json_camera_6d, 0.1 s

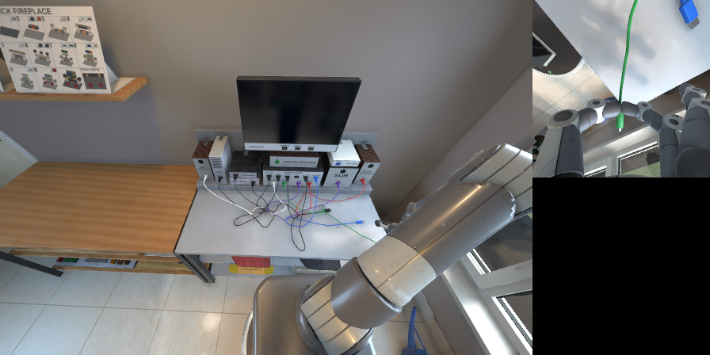R 574 333 840, 6 70 71, 63 -58 52, 0, tips 0 -13 158, 30 103 172, 0 8 160, -30 102 172. Base. Camera 921, 0 -68 -74
{"arm": {"position": [0.574, 0.333, 0.840], "rotation": [-0.772, -0.416, 0.480, 0.633, -0.578, 0.515], "gripper": 0.000, "thumb": [0.000, -0.013, 0.158], "index": [0.030, 0.103, 0.172], "middle": [0.000, 0.008, 0.160], "ring": [-0.030, 0.102, 0.172]}, "base": [0.000, 0.000, 0.000]}

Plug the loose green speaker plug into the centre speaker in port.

{"arm": {"position": [0.568, 0.326, 0.806], "rotation": [-0.813, -0.378, 0.442, 0.579, -0.600, 0.552], "gripper": 0.000, "thumb": [0.000, -0.002, 0.152], "index": [0.030, 0.100, 0.173], "middle": [0.000, -0.010, 0.149], "ring": [-0.030, 0.100, 0.174]}, "base": [0.000, 0.000, 0.000]}
